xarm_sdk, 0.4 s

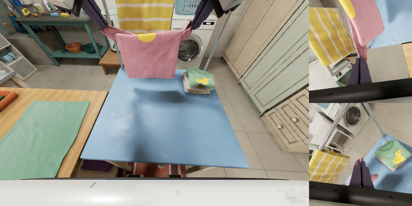R 600 -151 1111, 67 0 -75, -67 -45 -60, 3. L 607 193 1113, 67 -2 -74, -71 30 -64, 3. Base. Head 0 52. Camera 145 0 1228, 61 0 -79, 0 -100 0
right.set_servo_cartesian([600.4, -150.6, 1110.7, -141.2, -17.2, -69.6])
right.set_gripper_position(21)
left.set_servo_cartesian([606.8, 193.0, 1112.6, -139.1, 10.7, -103.6])
left.set_gripper_position(18)
base.move(0.0, 0.0, 0.0)
head.move(0.1, 52.1)

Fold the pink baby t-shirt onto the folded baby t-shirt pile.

right.set_servo_cartesian([649.8, -162.9, 1089.1, -141.4, -18.1, -70.4])
right.set_gripper_position(0)
left.set_servo_cartesian([662.5, 181.1, 1092.7, -139.0, 10.2, -103.6])
left.set_gripper_position(0)
